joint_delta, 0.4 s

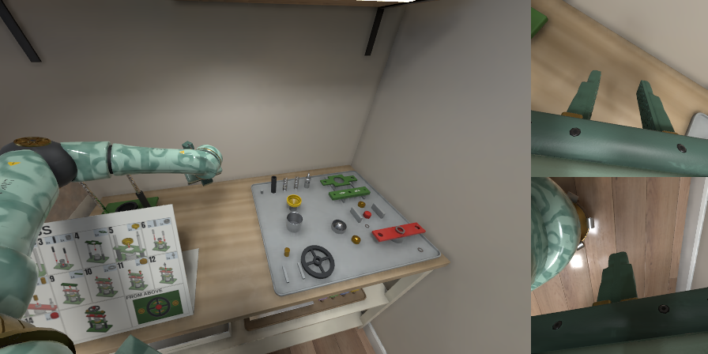R joints -7 13 -26 42 -2 -19 -3, 151 -289 466, 19 -5 -98, 66 -73 17, 0. L joints 96 57 -109 101 72 -98 -43, 554 437 1002, 43 56 -71, 79 -61 0, 44. Torso joints 368. Base. Head 20 38. Camera 137 30 1417, 74 27 -61, 34 -94 0

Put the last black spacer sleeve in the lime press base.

R503498500493498505500500 L488344513380506540445500 T501 B500500500
